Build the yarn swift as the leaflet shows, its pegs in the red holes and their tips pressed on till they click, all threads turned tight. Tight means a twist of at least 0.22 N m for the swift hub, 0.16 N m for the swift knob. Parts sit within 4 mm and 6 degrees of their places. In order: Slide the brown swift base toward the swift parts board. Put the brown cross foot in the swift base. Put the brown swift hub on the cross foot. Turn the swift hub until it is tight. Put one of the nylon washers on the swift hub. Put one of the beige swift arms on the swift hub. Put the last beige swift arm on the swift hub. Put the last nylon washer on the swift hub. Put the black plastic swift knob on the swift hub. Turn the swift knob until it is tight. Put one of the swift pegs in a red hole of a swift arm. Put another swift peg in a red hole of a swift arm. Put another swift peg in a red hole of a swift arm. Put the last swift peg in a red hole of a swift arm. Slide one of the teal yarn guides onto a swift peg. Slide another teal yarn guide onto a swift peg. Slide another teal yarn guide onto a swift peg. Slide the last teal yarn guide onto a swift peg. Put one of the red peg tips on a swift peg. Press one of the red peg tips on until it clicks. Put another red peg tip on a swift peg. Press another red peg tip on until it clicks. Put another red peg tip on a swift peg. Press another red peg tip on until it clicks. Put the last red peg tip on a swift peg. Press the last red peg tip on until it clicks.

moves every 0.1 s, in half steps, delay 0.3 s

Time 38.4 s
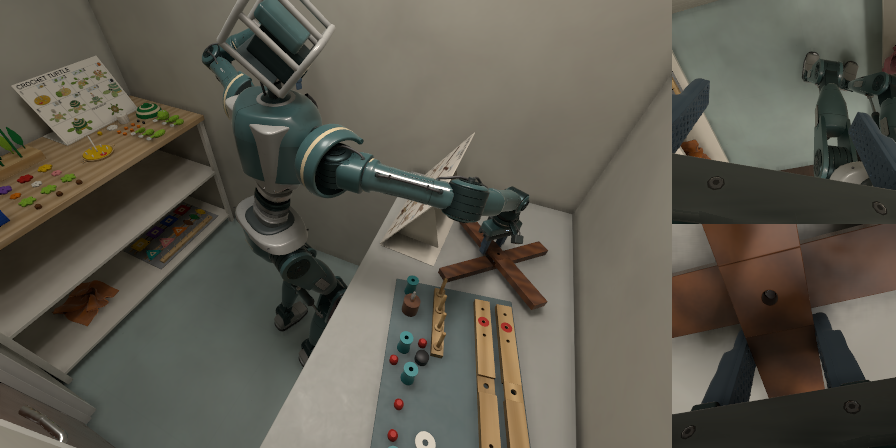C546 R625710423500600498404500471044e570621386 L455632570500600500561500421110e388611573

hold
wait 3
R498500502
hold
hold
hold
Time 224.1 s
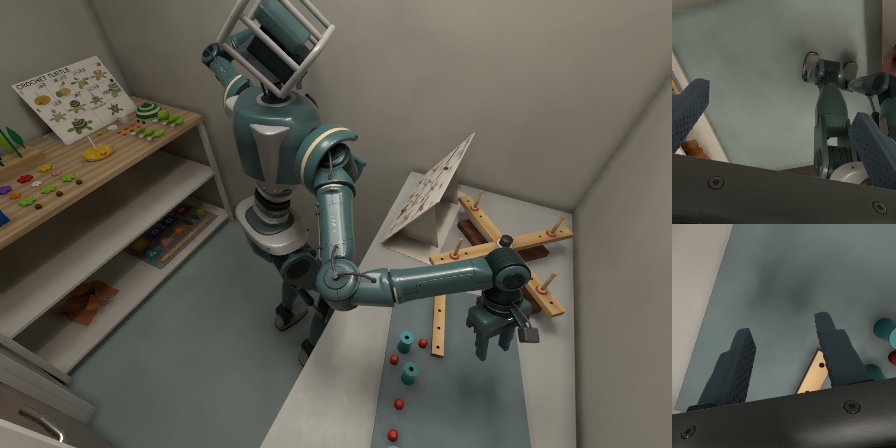C546 R579671320509595471405500470048e502636341 L455632570500600500561500421110e388610573

R431524445498562502500e473484499
R431524445498562502500
R434526449500562500500
R432528449500562500500e488496500
R432528449500560502500e490488500
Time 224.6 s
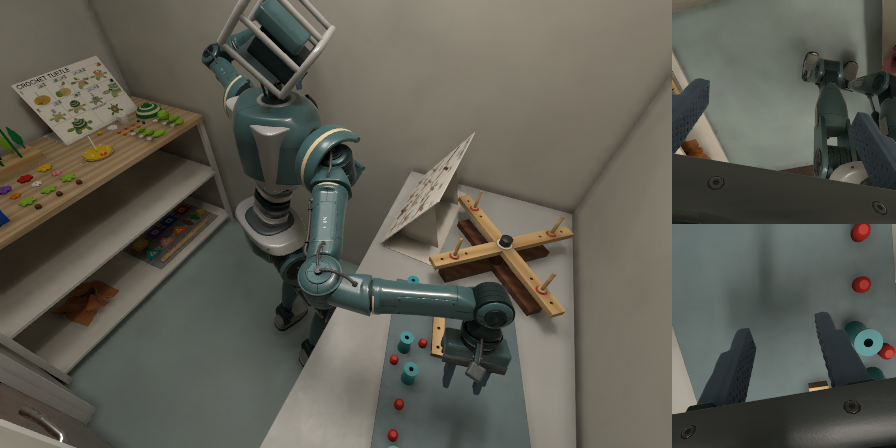C546 R559677304491595470404500528048e493633340 L455632570500600500561500421110e388611573

R432530449500560502500e496498501
R434532451500560500500
R439536454500558500500
R445538457500552502500
R460536469500538502500
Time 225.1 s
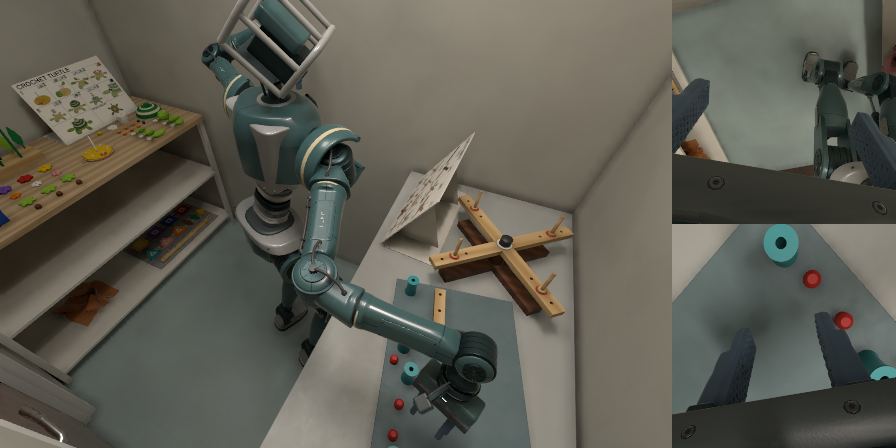C546 R541685291476595480435500576048e490632341 L455632570500600500561500421110e388610573

R476532480498524500500
R488520490498512500500
hold
hold
hold
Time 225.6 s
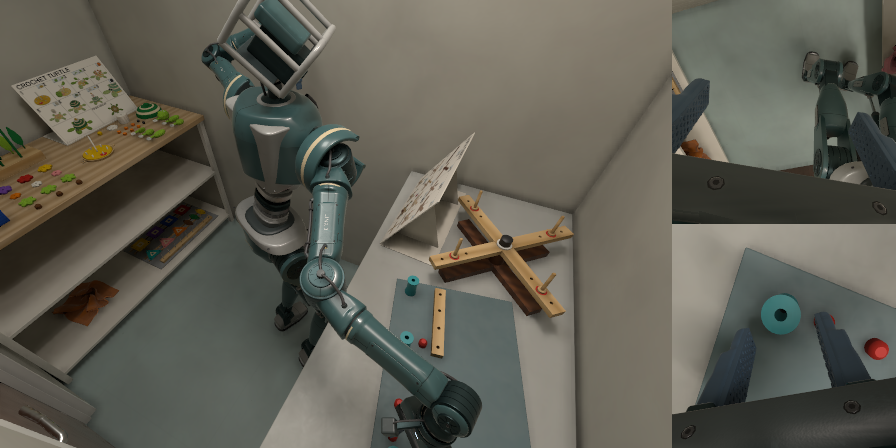C546 R529694282471595490468500595048e493635341 L455632570500600500561500421110e388610573

R489510496
R478522492
R482534493
R493538497
R500536500
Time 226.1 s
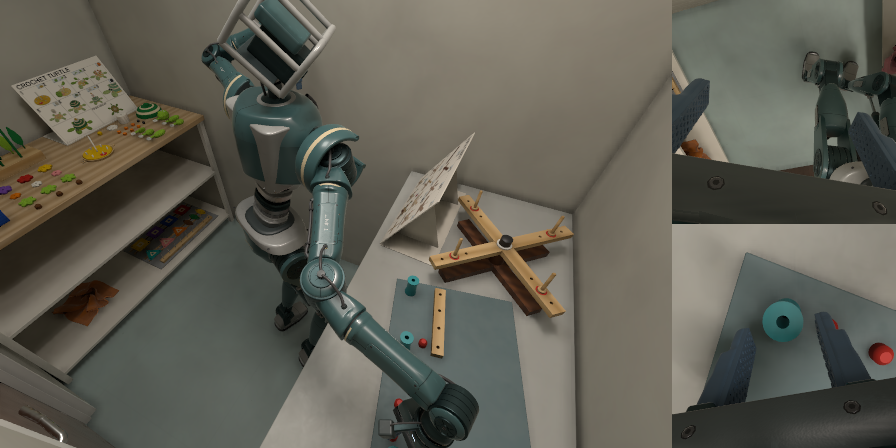C546 R527696281470595490468500595048e493636341 L455632570500600500561500421110e388610573

R502530500
R502518500e507514503
R500506500e502510502
hold
R500498500500500500476
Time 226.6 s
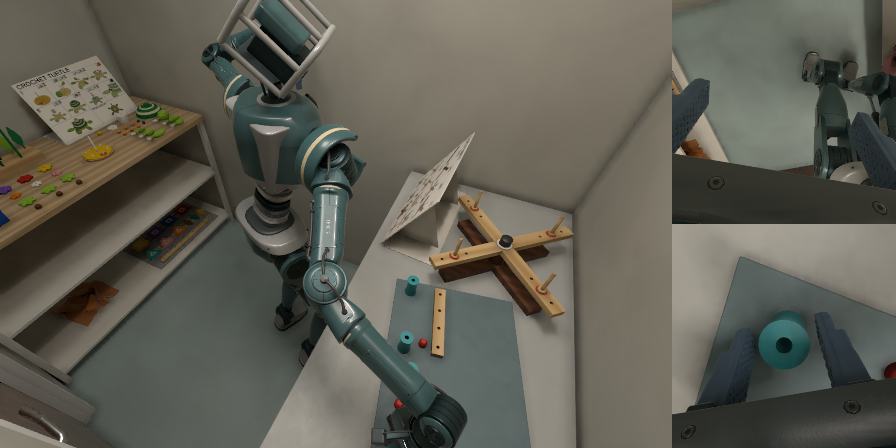C546 R526705280470595490468500595048e494640342 L455632570500600500561500421110e388610573

hold
R500500500
hold
hold
hold
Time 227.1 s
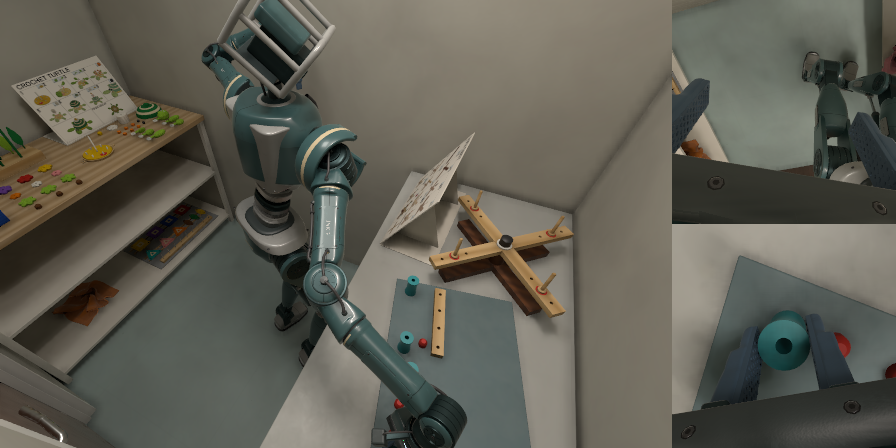C546 R526705280470595490468500595032e494641342 L455632570500600500561500421110e388610573

hold
R500500500500500500504
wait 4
R500474500
R502446502500498500500
R513432516500486500500
R528432531500472500500
R545438547500456500500e471478499
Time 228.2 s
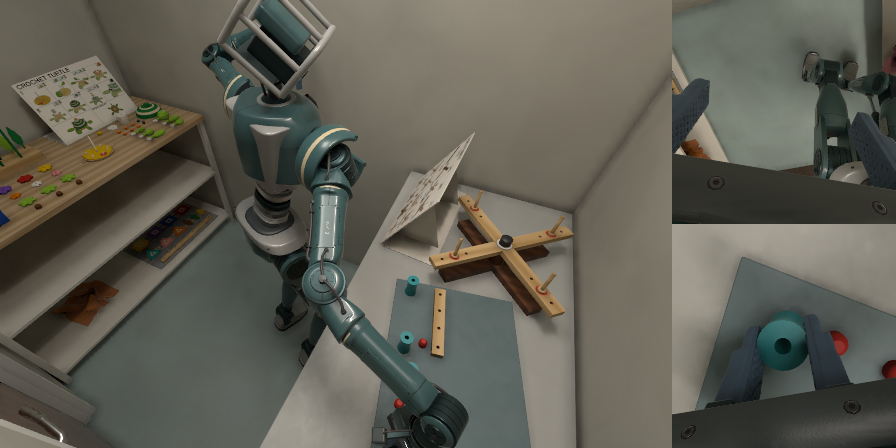C546 R526701280470595490468500595031e494640342 L455632570500600500561500421110e388610573

R555448557500446500500e478486500
R562458562500442500500e484486501
R562464562502442500500e494486499
R564468564502440498500e498488498
R565470565502440498500e502486498
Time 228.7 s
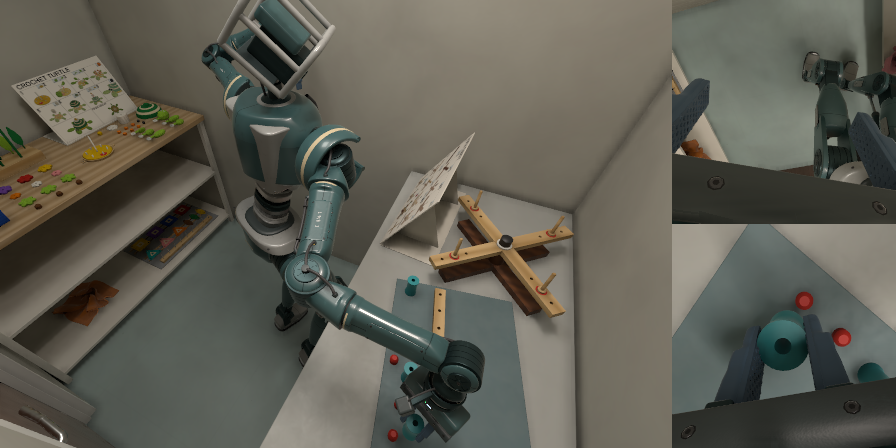C546 R537684292476595479436500577031e486633341 L455632570500600500561500421110e388610573

R563472570500438500500e508486497
R563474570500438500500e514494497
R562476570500440500500
R562478570502440498500
R560480572502438498500
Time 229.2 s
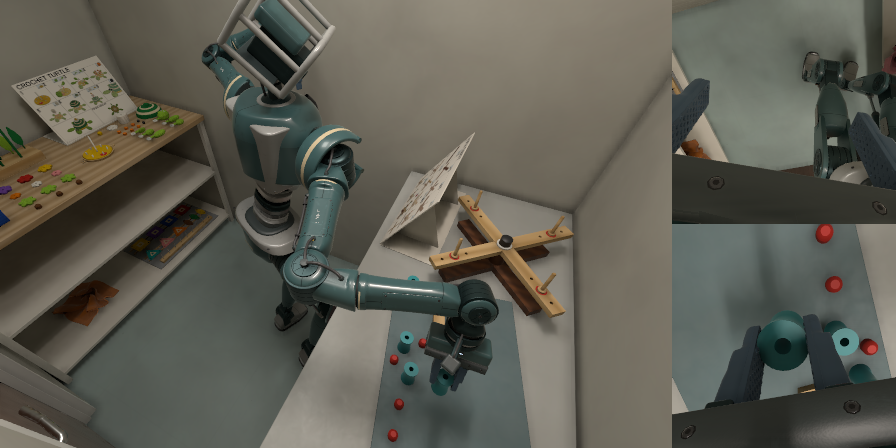C546 R555676310491595470404500529031e486629341 L455632570500600500561500421110e388610573

R560480574500438500500e524496496
R559480577500438500500e530502497
R557480577500438500500
R555480577500438498500
R553484582500438498500
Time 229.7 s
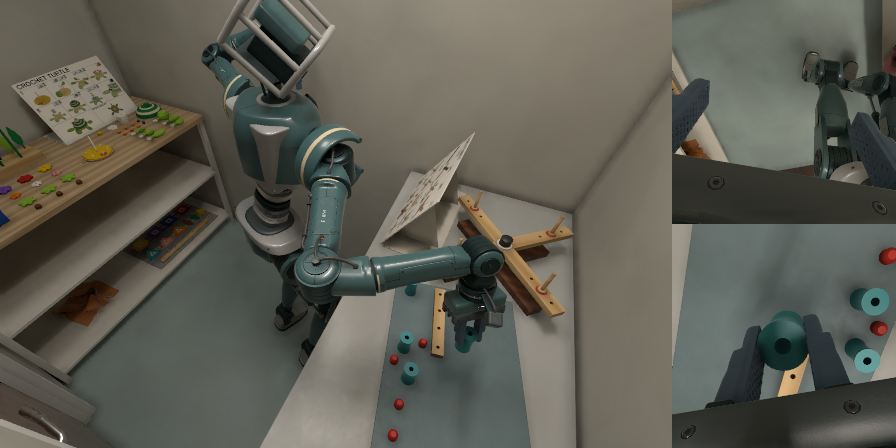C546 R572670330508595470404500472031e492626340 L455632570500600500561500421110e388610573

R552484582502438500500e543498500
R550484582502438500500e545502502
R548484585500436498500e545504504
R544486586500436498500
R542488586500438500500
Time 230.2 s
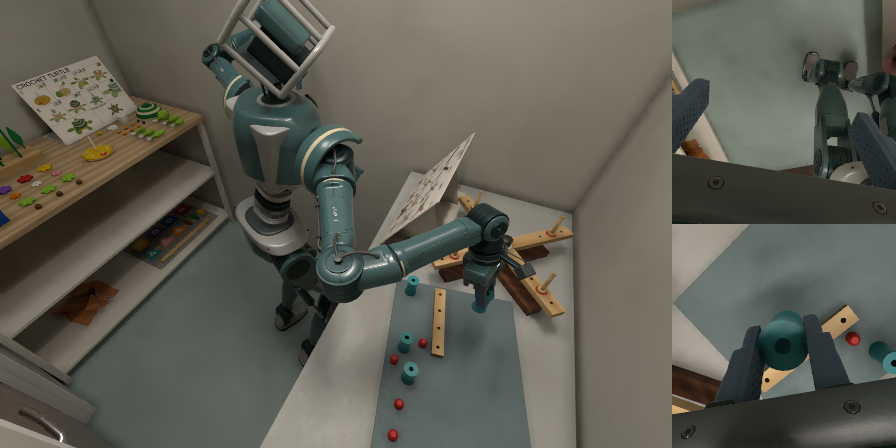C546 R586666352523595480436500423031e502625339 L455632570500600500561500421110e388611573

R540486588500438500500
R539486591502438500500e559498514
R537488591502438500500e560498516
R533490592500436500500e558496518
R531490592500436498500e561492521
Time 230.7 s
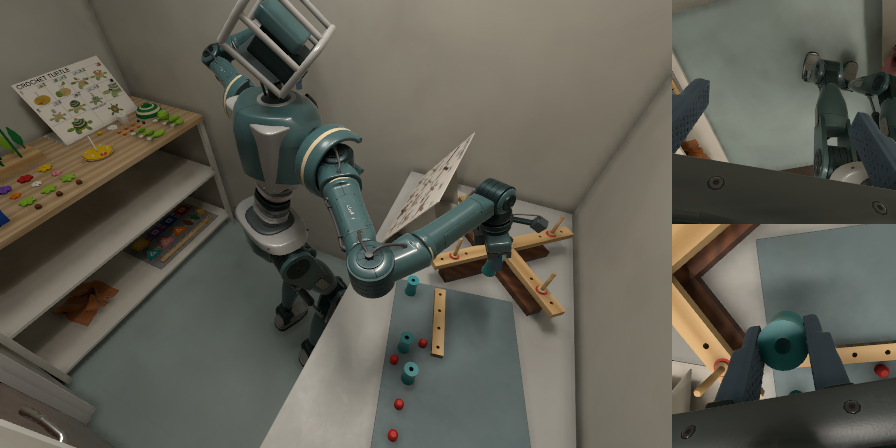C546 R598662376531595497491499400031e515624341 L455632570500600500561500421110e388610573

R531490592502438498500e562492527
R527492593500438500500
R527490593500438500500
R525494591500438500500
R523494593502436498500
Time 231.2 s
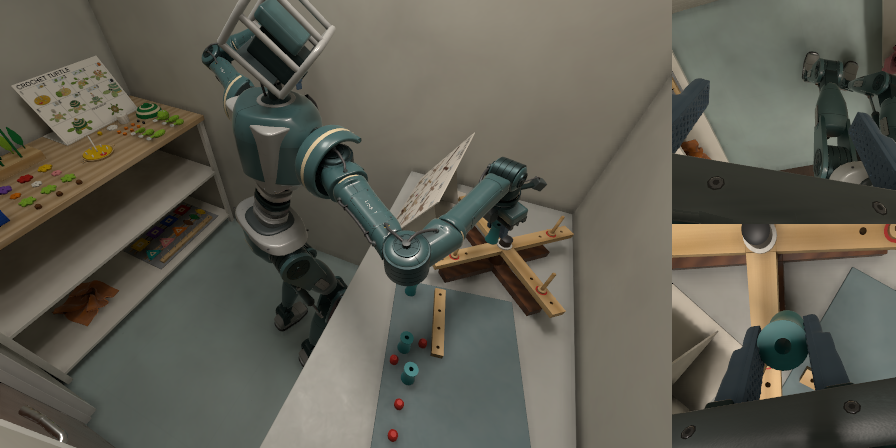C546 R607660402527595515549500413031e532622347 L455632570500600500561500421110e388611573

R521496594502436498500
R521498592500438500500
R521500592500438500500
R518504590500440500500
R517506582502444498500
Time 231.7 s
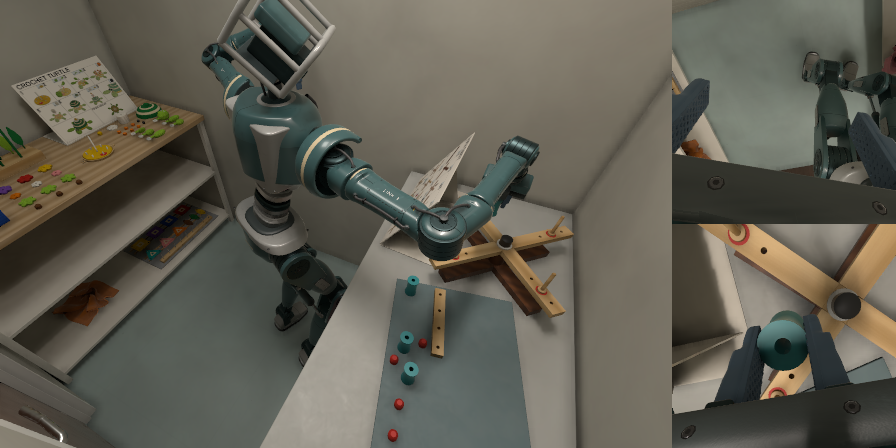C546 R614658427514595528589500455031e551619359 L455632570500600500561500421110e388610573

R513512563502458498500
R509518541500472500500
R504514520500486500500
R501504506
hold
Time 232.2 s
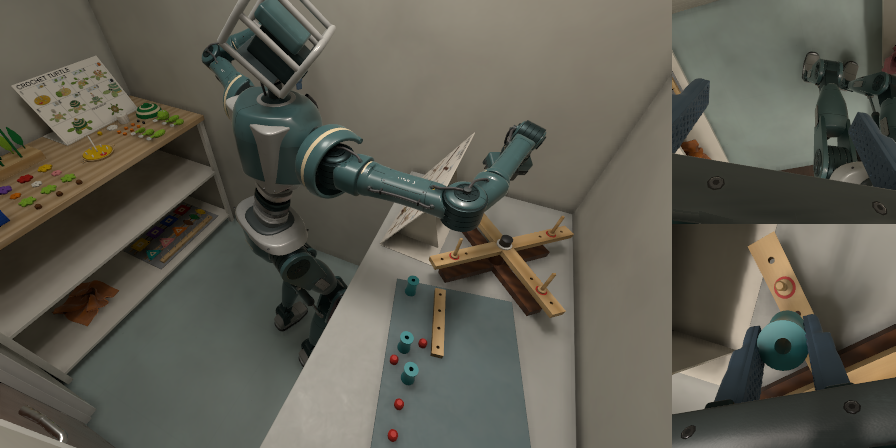C546 R618661448499595531600500502031e565617377 L455632570500600500561500421110e388610573

hold
R499502516500500500500e504490509
R498504533e509492519
R497506537
R497512529
R499512514
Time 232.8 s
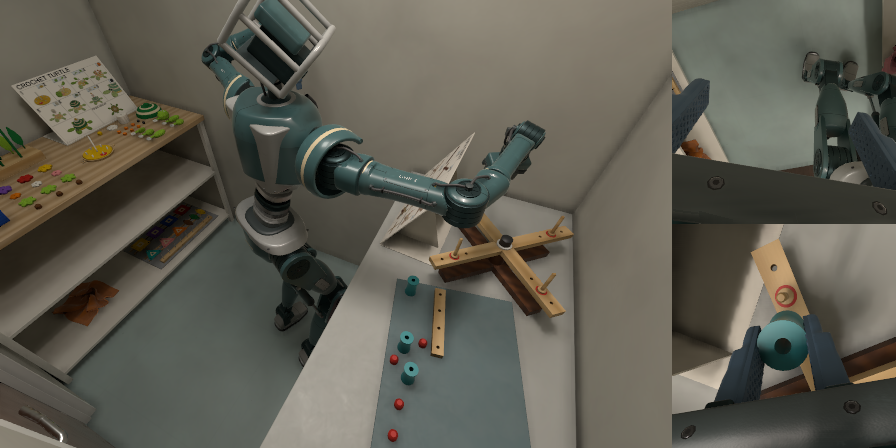C546 R618662451498595531600500506031e567617380 L455632570500600500561500421110e388610573

R499506504
R500506500
R500510500
R500514500
R500514500
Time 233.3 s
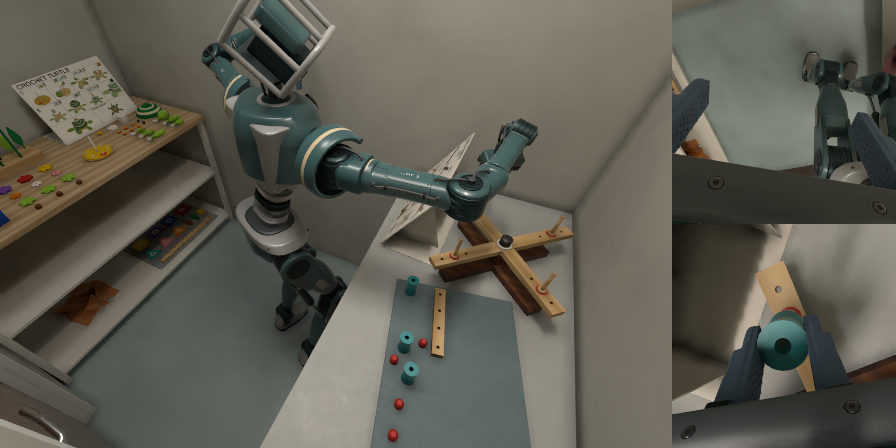C546 R618664457498595531600500506031e569617384 L455632570500600500561500421110e388610573

R500514500
R500512500
hold
R500502500
hold
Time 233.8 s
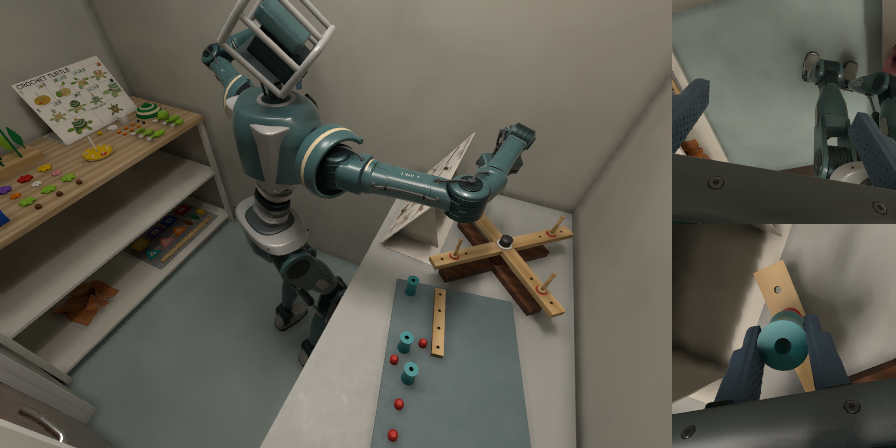C546 R618668457498595531600500506031e569618384 L455632570500600500561500421110e388610573

hold
R500520500
R500542500
R500554500
R502552500
R500542500
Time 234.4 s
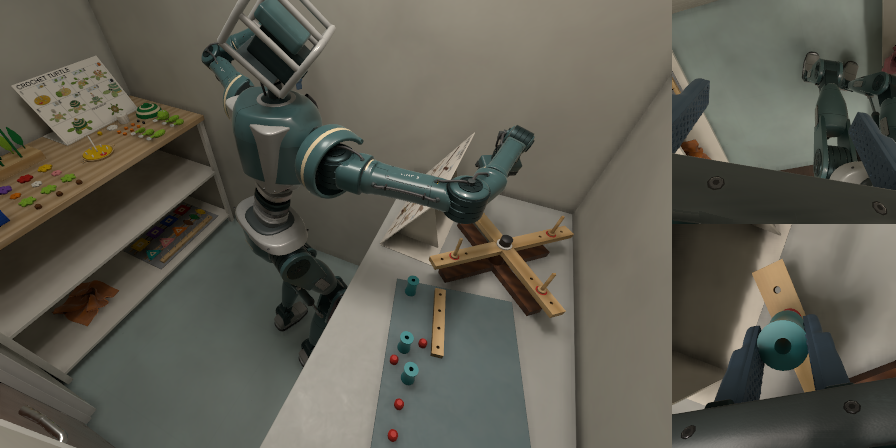C546 R618670457498595531600500506031e569618384 L455632570500600500561500421110e388610573

R500528500500500500516
R500514500
hold
hold
hold
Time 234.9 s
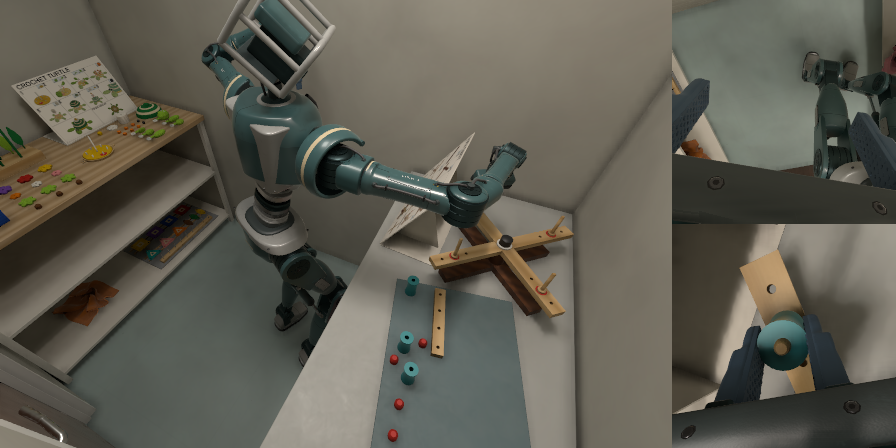C546 R618683457498595531600500506035e569622384 L455632570500600500561500421110e388610573

hold
R500472500
R500446500
R498438498
R495444495
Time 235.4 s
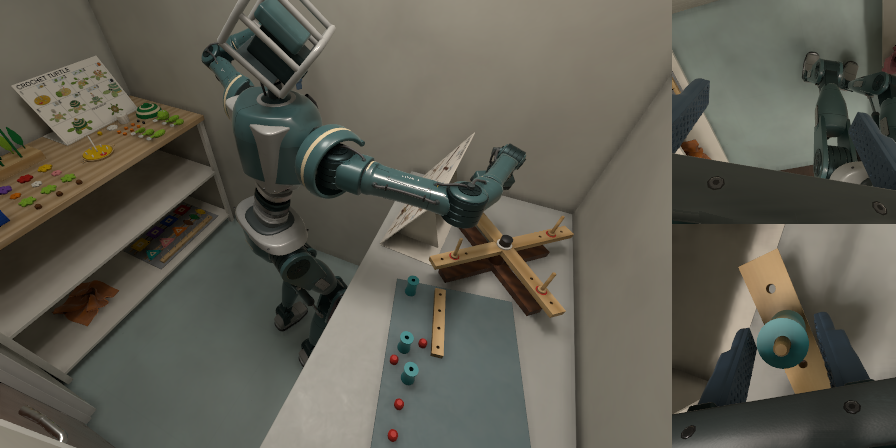C546 R618682457498595531600500506047e569622384 L455632570500600500561500421110e388610573

R483456475502496500500
R469468451502492502500
R452478423504490501500
R440486407506488501500
R435492400506486501500
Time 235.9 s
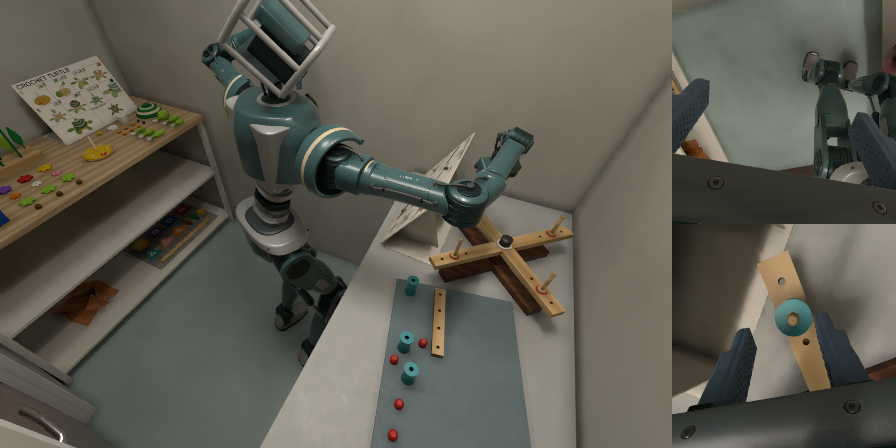C546 R615668453498595532600500508047e568619381 L455632570500600500561500421110e388610573

R432496396506486501500
R433500398507486503500
R435502398507486503500e411510435 Le500498500
R434504396507486503500e408514443
R432508396507486503500e406512452
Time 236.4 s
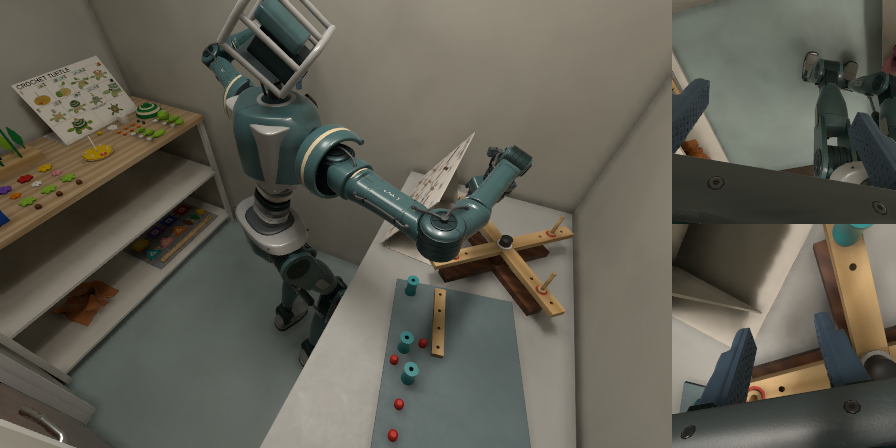C546 R599665428494593537598499519047e550619358 L455632570500600500561500421110e388610573

R432512396505486503500e408510462
R435512398505486503500e409510470
R435514398507486503500e411512478
R435516398507486503500e418508484
R435520400505486503500e421508490
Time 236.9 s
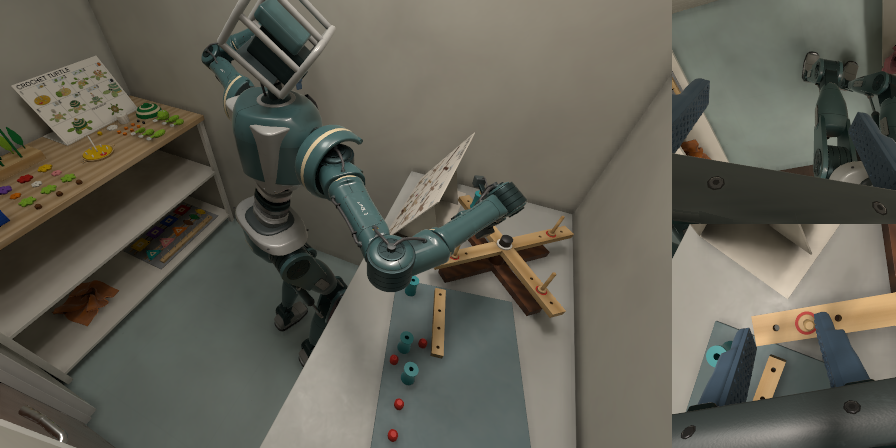C546 R581666400487591540595500531047e524622343 L455632570500600500561500421110e388610573

R435522400505486503500e428508495
R437526402505486503500e436484497
R437532402505486503500e449460497
R440538403505486503500e460460501
R442546405505488503500e476462502
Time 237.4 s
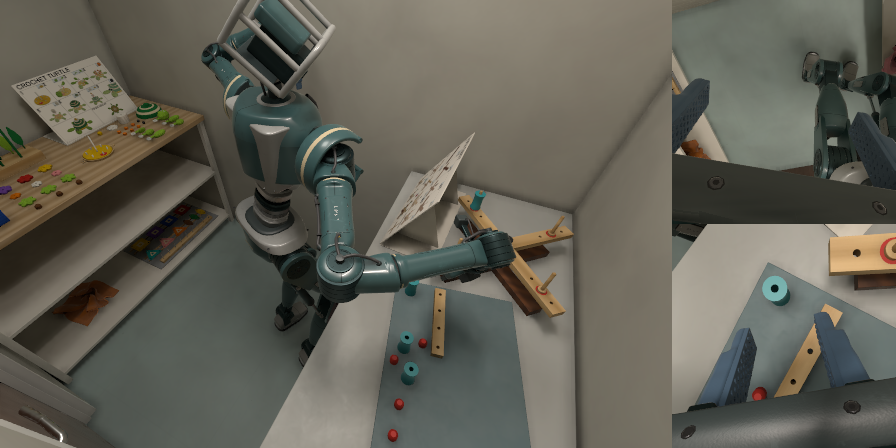C546 R563671372480588543590500543047e501625339 L455632570500600500561500421110e388610573

R448556416504490501500e488478502
R454566427502490502500e494502501
R471562454e504520499 Le498500500
R488550478500496500500
R497530492
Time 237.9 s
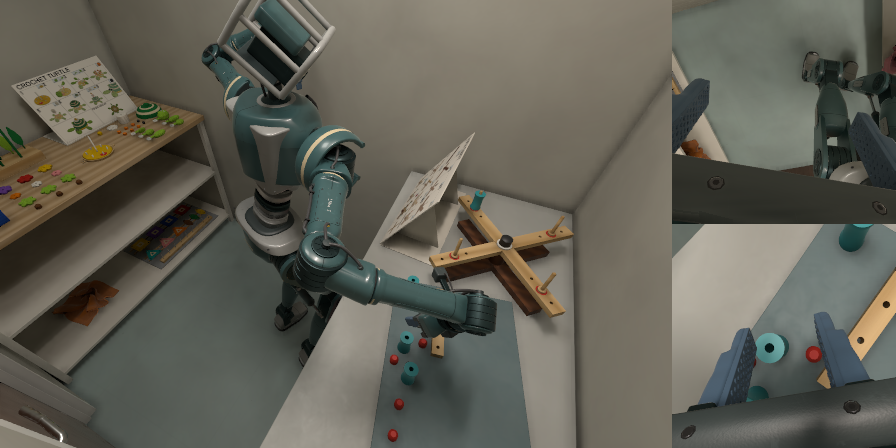C546 R547684347473585545585500553047e492616340 L455632570500600500561500420110e388611573

hold
R500500500
hold
R500502500500498500500
R497510507500492500500
R494518511500486500500
